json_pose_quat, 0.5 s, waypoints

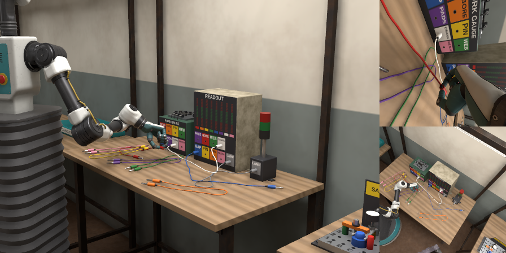R 325 -524 920, -33 -53 -78, 86 -52 0, 3, tips 18 34 106, 18 58 108, 6 46 62, -10 43 56, -22 42 51. Base. Camera -1430 -1301 1435, 92 34 -21, 34 -94 0
{"arm": {"position": [0.325, -0.524, 0.920], "rotation": [0.161, 0.822, 0.464, -0.289], "gripper": 0.003, "thumb": [0.018, 0.034, 0.106], "index": [0.018, 0.058, 0.108], "middle": [0.006, 0.046, 0.062], "ring": [-0.010, 0.043, 0.056], "little": [-0.022, 0.042, 0.051]}, "base": [0.000, 0.000, 0.000]}

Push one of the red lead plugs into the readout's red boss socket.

{"arm": {"position": [0.324, -0.523, 0.921], "rotation": [0.163, 0.821, 0.468, -0.285], "gripper": 0.000, "thumb": [0.018, 0.041, 0.103], "index": [0.019, 0.050, 0.104], "little": [-0.021, 0.042, 0.051]}, "base": [-0.015, -0.043, -0.238]}
